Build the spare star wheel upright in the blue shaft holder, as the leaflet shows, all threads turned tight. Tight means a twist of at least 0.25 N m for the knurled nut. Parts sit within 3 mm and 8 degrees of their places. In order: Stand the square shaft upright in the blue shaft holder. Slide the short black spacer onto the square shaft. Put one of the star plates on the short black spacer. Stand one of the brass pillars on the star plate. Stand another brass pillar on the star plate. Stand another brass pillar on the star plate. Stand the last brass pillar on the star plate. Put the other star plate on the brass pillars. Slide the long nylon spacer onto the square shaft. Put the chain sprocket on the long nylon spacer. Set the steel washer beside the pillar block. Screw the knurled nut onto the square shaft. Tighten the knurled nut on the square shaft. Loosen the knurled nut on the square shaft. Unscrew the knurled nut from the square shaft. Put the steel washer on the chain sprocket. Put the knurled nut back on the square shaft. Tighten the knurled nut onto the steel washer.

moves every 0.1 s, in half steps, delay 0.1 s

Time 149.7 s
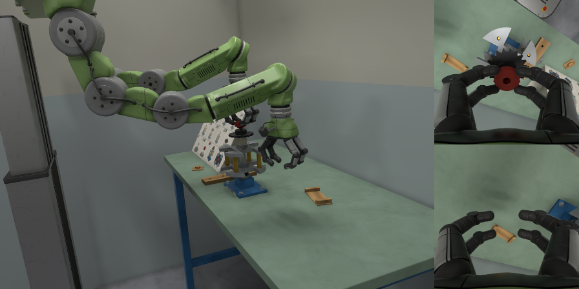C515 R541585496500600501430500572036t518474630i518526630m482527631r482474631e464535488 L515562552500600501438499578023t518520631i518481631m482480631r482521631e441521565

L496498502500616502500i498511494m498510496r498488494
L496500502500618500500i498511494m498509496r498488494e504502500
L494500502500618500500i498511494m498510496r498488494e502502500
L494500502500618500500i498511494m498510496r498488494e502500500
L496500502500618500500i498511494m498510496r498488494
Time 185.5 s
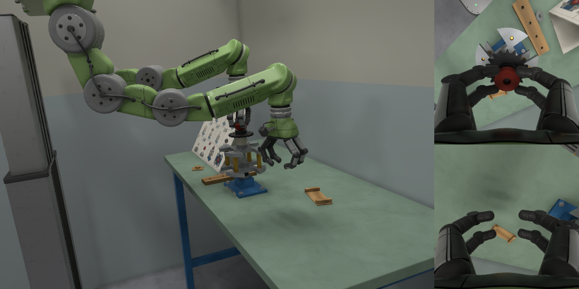C515 R541585496500600501430500572036t518474630i518526630m482527631r482474631e464532488 L514564552500600500546500589023t518521630i518481630m482480631r482522630e440519565

L496498502500610500500t500495497i500508496r500488495
L496498502500610498500i500509496m500511494
L496498502500610498500
L496498502500610500500
L496498502500610500500
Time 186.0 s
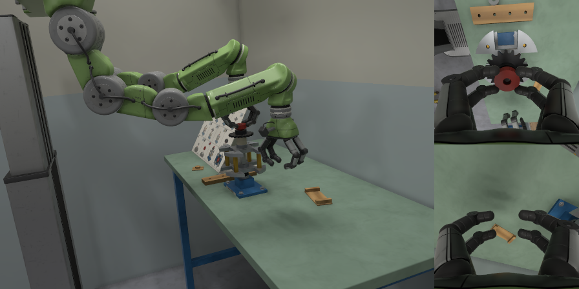C515 R541585496500600501430499572036t518474630i518526630m482527631r482474631e464532488 L514564552501600500599499516023t518521630i518481630m482480631r482522630e440523565

L496498502500610500500
L496498502500608500500
L496498502500610498500
L496498502500602498500
L496498502500562500500
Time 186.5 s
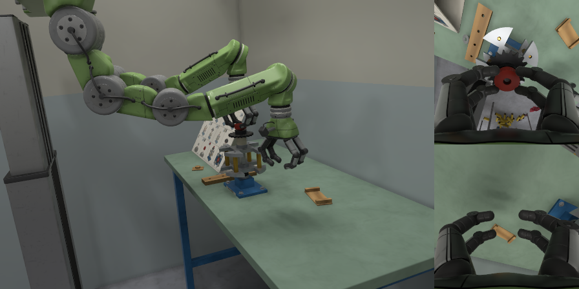C515 R541585496500600501430499572036t518474630i518526630m482527631r482474631e464532488 L515565552501600500563499422023t518521630i518481630m482480631r482522630e441527565

L496496502500522500500
hold
Lt500496498i500507497m500510495r500489496
Lt500498499i500504499m500506497r500493498
Lt500499499i500501499m500502499r500498499
Lt500501500i500499500m500499500r500501500
hold
L496498502500492500500t500502500i500498500m500497500r500502500
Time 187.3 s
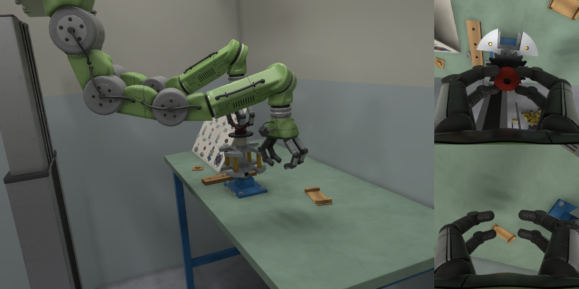C515 R541585496500600501430499572036t518474630i518526630m482527631r482474631e464532488 L515564552501600499539499408024t518521630i518481630m482480631r482522631e442527565

L496498502500454500500t500503500i500497500m500497500r500502500
L494498500500412500500r500502500
L496498500500394500500r500501500
L496498502500390500500i500498500m500499500r500499500
L496498502500390500500r500499500
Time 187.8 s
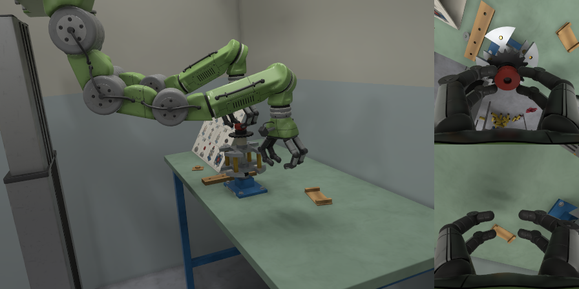C515 R541584496500600501430499572036t518474630i518526630m482527631r482474631e464532488 L514564552501600500581500442031t518525630i518478630m482477631r482525631e441525565

L496500502500392500500t500499500
L496498500500392498500
L496498500500390500500
L496498502500390500500
L498496502500390500500t500497500i500503500m500503500r500497500
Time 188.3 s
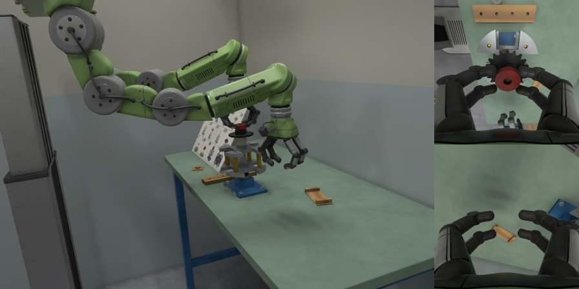C515 R541584496500600501430499572036t518474630i518526630m482527631r482474631e464532488 L514565552500600501586499551032t518524630i518476630m482476631r482524631e440519565

L498498500500392500500t500495500i500505500m500505500r500495500
L496498500500400500500m500505500r500495500
L496498502500438500500t500497500i500505500m500501500r500495500
L496498502500478500500t500502500i500505500r500500499
Lt500500499i500503499m500505498r500496498
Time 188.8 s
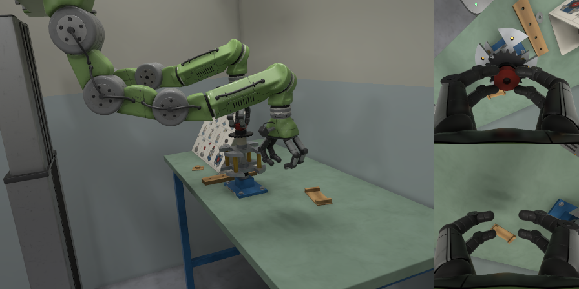C515 R541585496500600501430499572036t518474630i518526630m482527631r482474631e464532488 L515564552500600501524499597023t518520631i518481631m482479631r482520631e439514565

Lt500497498i500507497m500509496r500492496
Li500507496m500509496
Lr500490496
Lt500496498i500508496m500509496r500489495
hold
L496500502500508498500
L496500502500546500500
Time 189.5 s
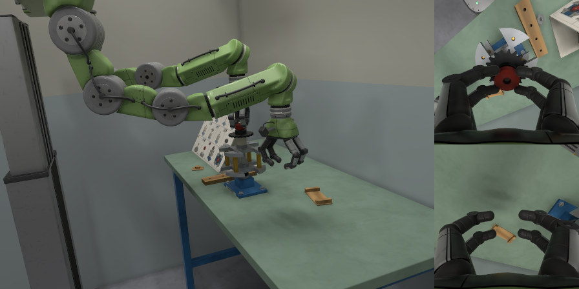C515 R541585496500600501430499572036t518474630i518526630m482527631r482474631e464532488 L515564552500600501526499597023t518521630i518482631m482480631r482521631e439515565

L496500502500588500500
L496500504498606500500t500495498i500509495m500511495r500488495
L496500504500608500500i500510495r500488494
L496500502500610500500
L496500502500610500500
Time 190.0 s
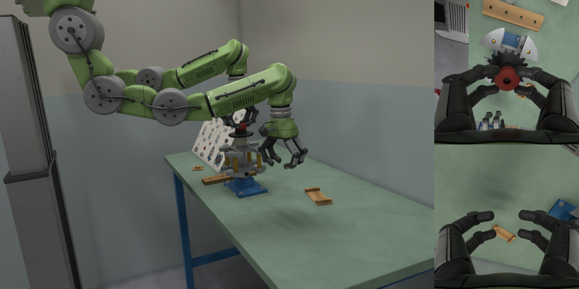C515 R541585496500600501430500572036t518474630i518526630m482527631r482474631e464532488 L514564552501600501589499545023t518521630i518482631m482480631r482521631e439518565

L496500504500608500500
L496498502500610500500
L496500502500610500500
L496500502500610500500
L496498502500610500500
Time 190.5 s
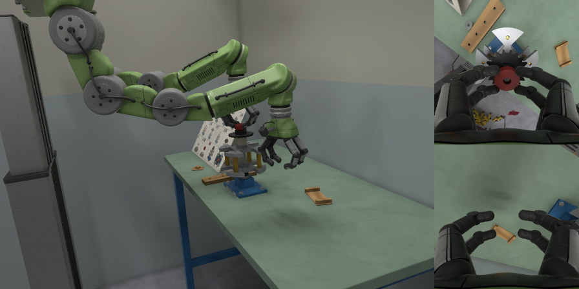C515 R541585496500600501430500572036t518474630i518526630m482527631r482474631e464532488 L515564552501600500578499437023t518521630i518482631m482481631r482521631e440523565

L496498502500602500500
L496498502500564500500
L496498502500522500500
hold
hold
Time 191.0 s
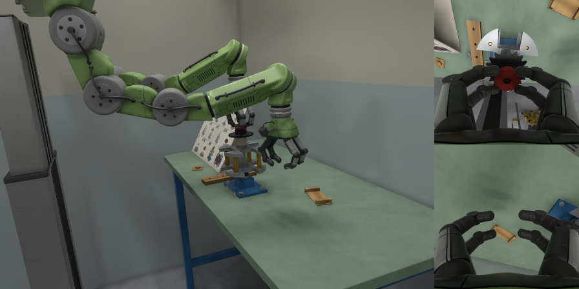C515 R541585496500600501430500572036t518474630i518526630m482527631r482474631e464532488 L515564552501600500539499408023t518521630i518482631m482481631r482521631e441525565

L496498502500500500500t500496498i500507496m500509496r500490496
L496498502500502500500t500499500i500503499m500503499r500497499
Lt500501500i500499500m500499500r500501500
L496498502500490500500t500502500
L494500502500452500500t500502500i500497500m500497500r500502500
L496498502500412500500t500503500i500497500m500497500r500503500
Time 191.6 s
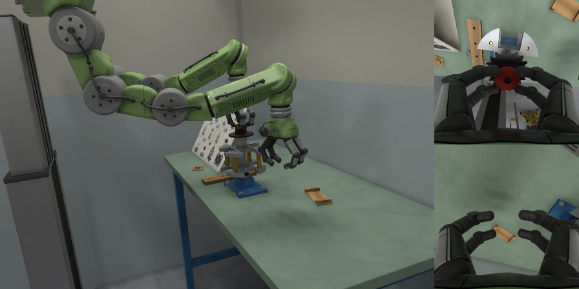C515 R541585496500600501430499572036t518474630i518526630m482527631r482474631e464532488 L514565552501600500553499415026t518523630i518480631m482479631r482522631e441525565

L496498502500394500500i500497500m500497500r500503500e500492500
L496498502500392498500t500502500
L496498500500390500500t500500501i500497500m500498500r500500499
L496498500500390500500t500499500i500498500
L496498500500390500500t500499500
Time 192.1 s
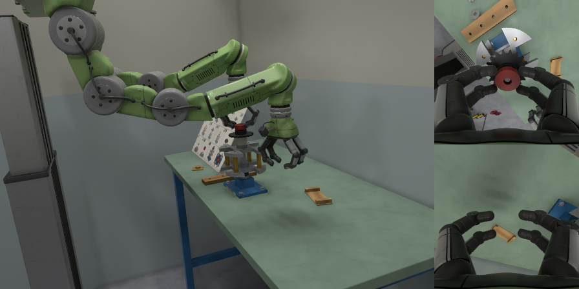C515 R541584496500600501430500572036t518474630i518526630m482527631r482474631e464533488 L514565552501600501600499501032t518524631i518476631m482476631r482524631e440522565

L496498502500390500500
L498498502500392500500
L498498502500392500500t500497500i500503499m500503499r500497500
L496498500500392498500t500495500i500505499m500506499r500495500e502486500
L496498500500398498500i500505500
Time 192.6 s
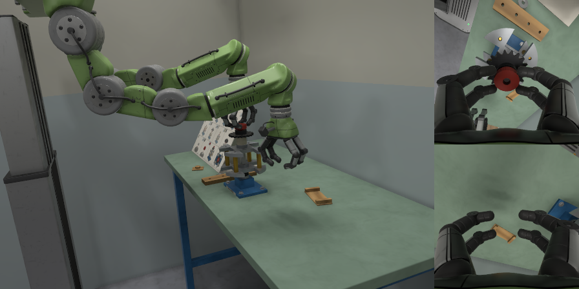C515 R541585496500600501430499572036t518474630i518526630m482527631r482474631e464532488 L514565552500600501550499587027t518521630i518478630m482478631r482522630e439517565

L496498500500436500500t500497500i500505500m500505500r500501500
L496498502t500502500i500505500m500499500
Li500502500r500501500
Lt500499499i500503499m500504498r500494498
Lt500495498i500506497m500509497r500491497
Lt500494497i500508496m500510496r500490496
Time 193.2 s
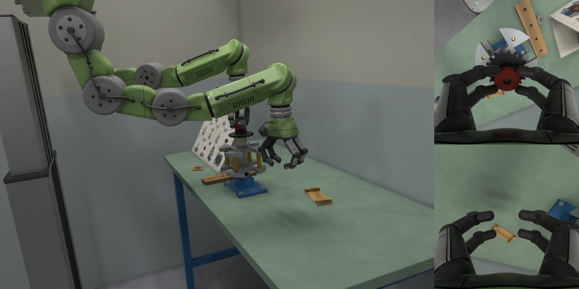C515 R541584495500600501430499572036t518474630i518526630m482527631r482474631e464532488 L514564552500600501524499597023t518521630i518482631m482479631r482522630e439515565

Lt500497498i500507496m500508496
Lm500509496
L498498502500508500500
L498498504500546500500
L496498504498586500500t500496498i500508496m500510496r500490496
L496498504500606500500
L498498502500610500500t500495498i500509495m500511495r500489495
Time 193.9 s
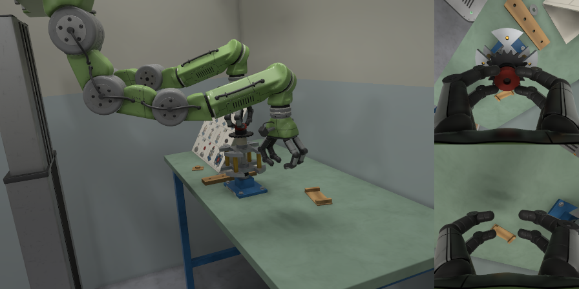C515 R541585496500600501430499572036t518474630i518526630m482527631r482474631e464532488 L514565552500600501563500578022t518520630i518482631m482479631r482522630e439518565

L496498502500610500500i500510495
L496498502500612500500r500488495
L496498502500612500500m500511495
L496498502500606500500
Re504496500 L496498502500580500500e508520501
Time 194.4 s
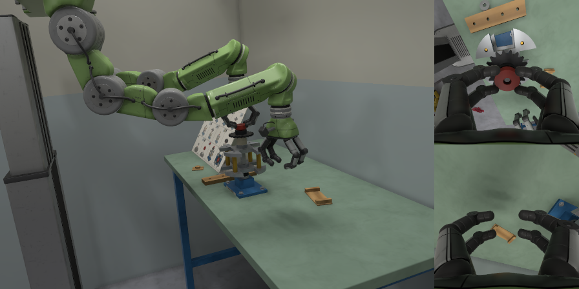C515 R541585496500600501430499572036t518474630i518526630m482527631r482474631e464532488 L515565552501600501600499496022t518520630i518482631m482480631r482522630e440521565

Re504498500 L496498502500476500500e502496500
hold
hold
hold
hold
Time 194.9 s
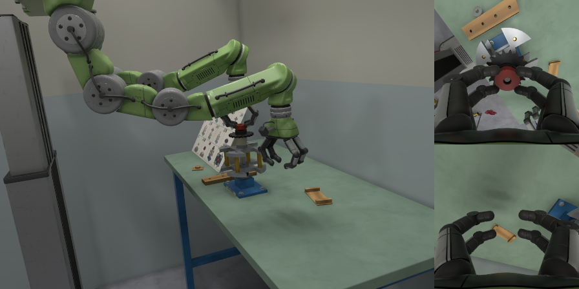C515 R541584496500600501430500572036t518474630i518526630m482527631r482474631e464532488 L515565552501600501599499487022t518520630i518482631m482480631r482521631e440522565

L496498502500514500500
L496498502500530500500
L496498502500538500500
L496498502500536500500
L496498502500522500500
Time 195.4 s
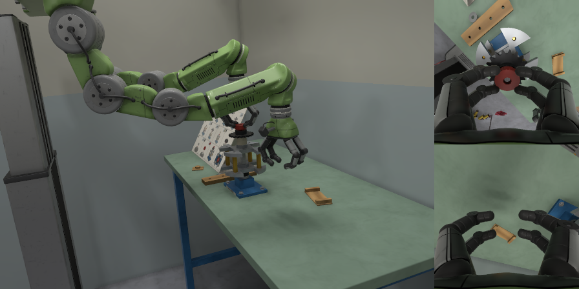C515 R541585496500600501430500572036t518474630i518526630m482527631r482474631e464532488 L515565552501600500594500466022t519520630i518482631m482480631r482522631e440523565

L496498502500496500500
hold
hold
hold
hold
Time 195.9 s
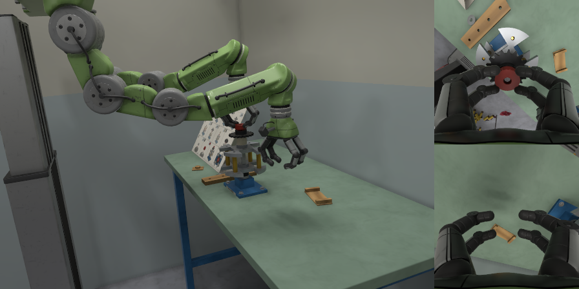C515 R541585496500600501430499572036t518474630i518526630m482527631r482474631e464532488 L515565552501600501594500466022t519520630i518482631m482480631r482522631e440522565

L496498502500494500500
L496498502500486500500
L496498502500482500500
L496498502500484500500
L496498500500490500500
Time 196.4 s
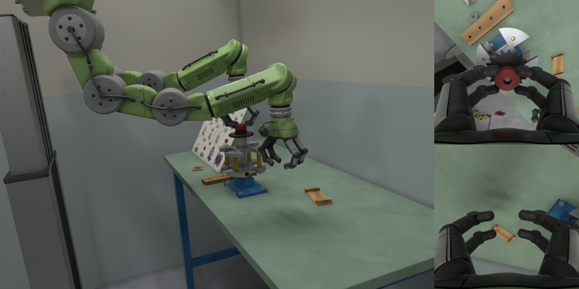C515 R541585496500600501430500572036t518474630i518526630m482527631r482474631e464532488 L515565552501600501597500476022t518520630i518482631m482480631r482521631e440522565

hold
hold
hold
hold
L496498502500474500500
L496498502500448500500
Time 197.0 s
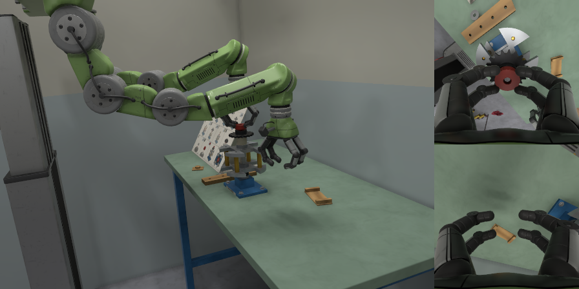C515 R541585496500600501430499572036t518474630i518526630m482527631r482474631e464532488 L515564552500600501599500485023t518521630i518482631m482481631r482521631e440521565

L496498502500434500500
L496498502500424500500
L496498502500406500500
L496498502500388500500
L496498502500382500500
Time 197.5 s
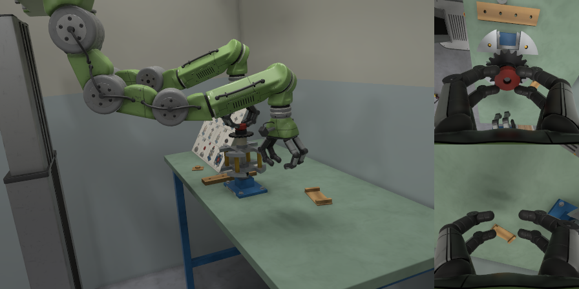C515 R541585496500600501430499572036t518474630i518526630m482527631r482474631e464532488 L514564552500600501581500559023t518521631i518482631m482481630r482521631e440517565

L496498502500380500500e502484502
L496498504500382500500
L496498504500382500500
L496498504500382500500
L496498504500382500500
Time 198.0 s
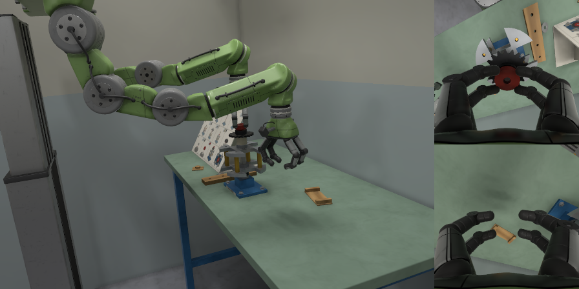C515 R541585495500600501430499572036t518474630i518526630m482527631r482474631e464532488 L515564552499600500483500598023t518521631i518482631m482481630r482521631e439511565

L496498504500384500500e500488502
L496498504500384500500e502498500
L494498503500382500500e502500500
L494498503500384500500e502500500
L494498503500386500500e504500500
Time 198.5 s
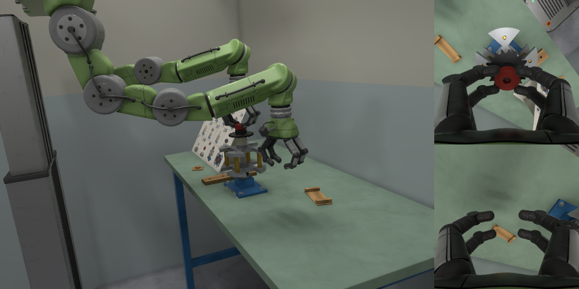C515 R541585496500600501430499572036t518474630i518526630m482527631r482474631e464532488 L515564552499600499404500529023t518520631i518481631m482481630r482521631e439510566

L494498503500384500500e504502500
L494498503500384500500
Re504496500 L494498503500384500500e502500500
L494498503500384500500e504504500
L494498503500384500500e502502500
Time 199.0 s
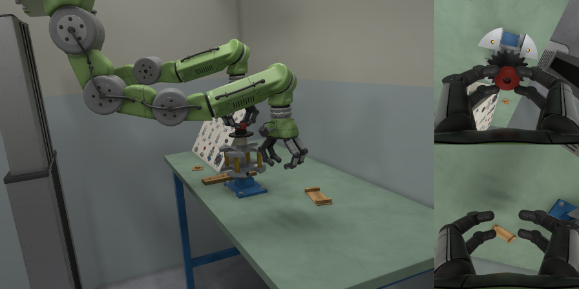C515 R541585496500600501430499572036t518474630i518526630m482527631r482474631e464532488 L515564552500600499431500428023t518520631i518481631m482481630r482521631e438510566

L494498503500384500500e502500500
L494498502500382500500e504500500
L494498502500384500500
Re504496500 L494498502500394500500e504498500
L494498502500432500500
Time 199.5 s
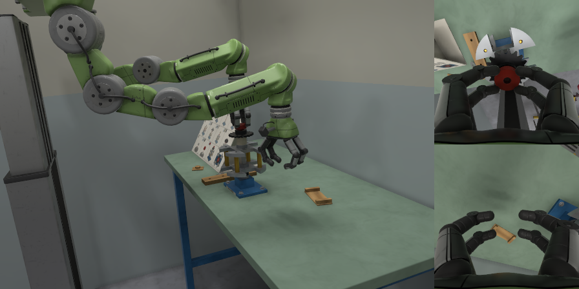C515 R541584496500600501430500572036t518474630i518526630m482527631r482474631e464532488 L515564552501600500531499405023t518521631i518482631m482481630r482521631e438509566

hold
hold
hold
L496498502500500500500t500497498i500505498m500505498r500494497
Lt500500501i500501500m500501500r500499500
Lt500501500i500499500m500499500r500501500
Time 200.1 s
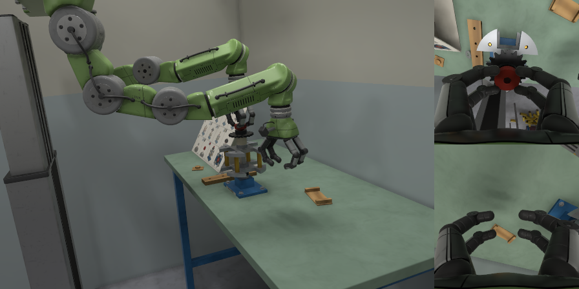C515 R541585496500600501430500572036t518474630i518526630m482527631r482474631e464532488 L515564552501600500542500409023t518521631i518482631m482481630r482521631e438509566

L496500502500510500500t500502500i500498500m500498500r500502500
L496500502500550500500t500503500i500497500m500497500r500503500
L496498502500594500500t500503500i500497500m500496500r500503500
Re504496500 L496498502500614500500t500503500r500501500e508524501
L498498500498618500500
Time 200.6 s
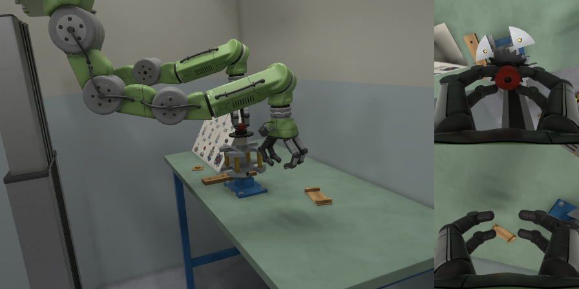C515 R541585496500600501430500572036t518474630i518526630m482527631r482474631e464531488 L514564552501600500484500401030t518525631i518478631m482477631r482524631e438512566

L498498500498618500500t500500499i500499500
L498496502500618500500t500499500i500498500
L498498502500618500500i500499500
L498498500500618500500i500499500
L496500500500616500500
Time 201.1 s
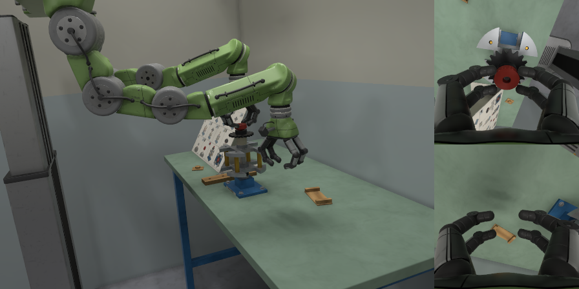C515 R541584496500600501430500572036t518474630i518526630m482527631r482474631e464531488 L515564552499600499408499461032t518525631i518477631m482476631r482524631e440516566

L496498500500616500500
L496498502498618500500
L496498502500618500500
L496500502500616500500
L496498500500616500500
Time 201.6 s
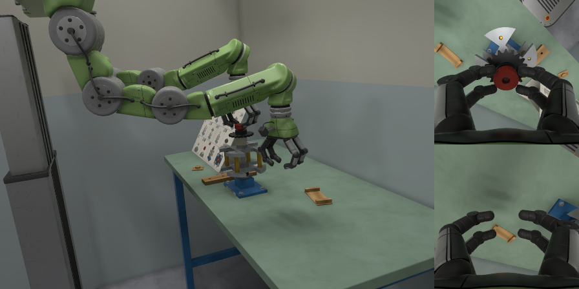C515 R541584496500600501430500572036t518474630i518526630m482527631r482474631e464531488 L515564552499600500433499574032t518524631i518476631m482476631r482524631e441520565

L496498502500616500500
L496498502500616500500
L496498502500618500500
L496498502500618500500
Re506506500 L496498502500618500500e500500500
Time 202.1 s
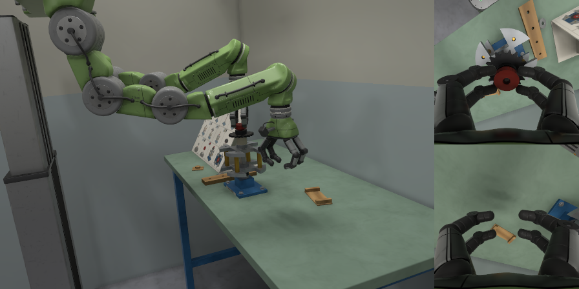C515 R541584496500600501430500572036t518474630i518526630m482527631r482474631e464531488 L514564552499600501536499593032t518524631i518476631m482476631r482524631e442524565

L496498502500618500500
L496498502500618500500
L496498502500616500500e502504500
L496498502500616500500
L496500502500618500500t500497500i500503500m500503500r500497500e502502502
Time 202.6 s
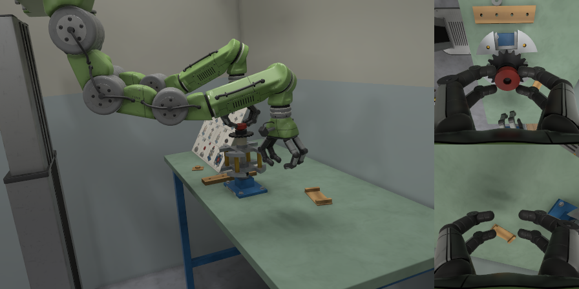C515 R541584496500600501430500572036t518474630i518526630m482527631r482474631e464532488 L514564552500600501600500508032t518524631i518476631m482476631r482524631e441525565

L498500502500616500500t500495500i500506500m500505500r500494500
L498498502500608500500t500495500m500505500
L496498502498568500500t500501499i500506499m500505500r500499499
L494498502498524498500t500501499i500502499m500501499r500498498
L494498502500504498500t500498498i500505497m500504498r500494497
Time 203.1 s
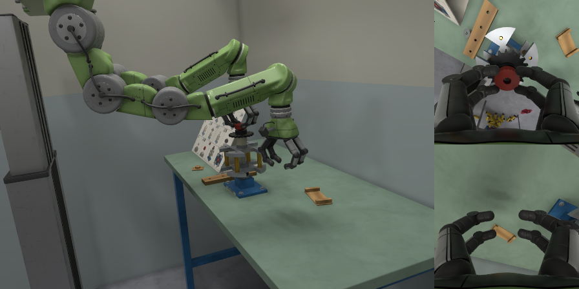C515 R541585496500600501430499572036t518474630i518526630m482527631r482474631e464532488 L515564552500600500579500439024t518522631i518481631m482481631r482521631e442526565

Lt500495498i500508496m500507497r500490496
Lt500493497i500510495m500508496r500488495
hold
Lm500509496
hold
L496496502500492500500
L496496502500452500500
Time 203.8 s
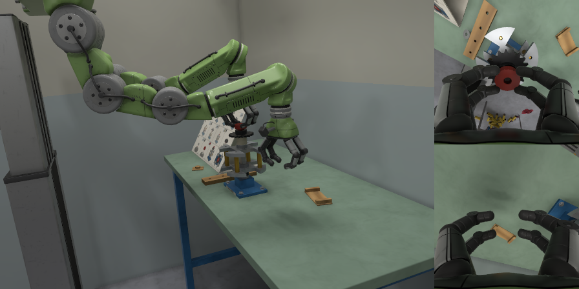C515 R541585496500600501430499572036t518474630i518526630m482527631r482474631e464532488 L514564552501600500580499440024t518521630i518482631m482481630r482521631e441527565

L496496502500408500500
L496496502500388500500
L496496502500384500500
L496496502500384500500
L496498502500384500500
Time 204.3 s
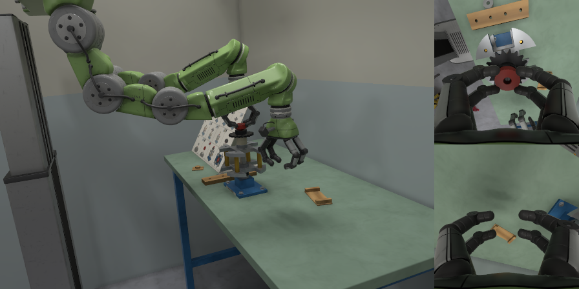C515 R541585495500600501430499572036t518474630i518526630m482527631r482474631e464532488 L514564552500600501597500524024t518521630i518482631m482481630r482521631e441523565

L496498502500386500500
L496498502500386500500
L496498504500384500500
L496498504500384500500
L496498504500386500500e504486502
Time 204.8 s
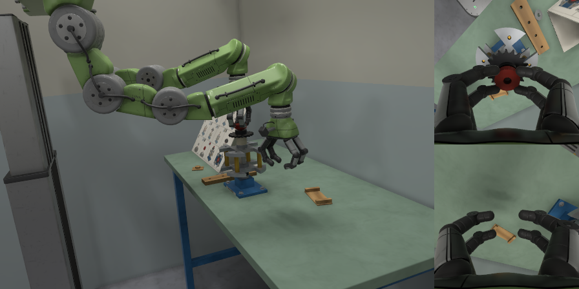C515 R541585495500600501430499572036t518474630i518526630m482527631r482474631e464532488 L515564552499600500523500597024t518521630i518481631m482481630r482521631e440517565

L496498504500386500500
L496498504500386500500
L494498503500384500500
L494498503500384500500
L496498504500384500500
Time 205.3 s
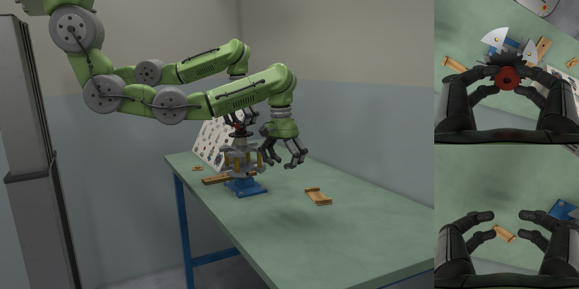C515 R541585496500600501430499572036t518474630i518526630m482527631r482474631e464532488 L515564552499600500424500565024t518521630i518481631m482481630r482521631e439512565

L496498502500386500500e502490502
L494498502500386500500e504500500
L494498502500384500500e502502502
L496498502500384500500e502502502
L494498502500386500500e504500502
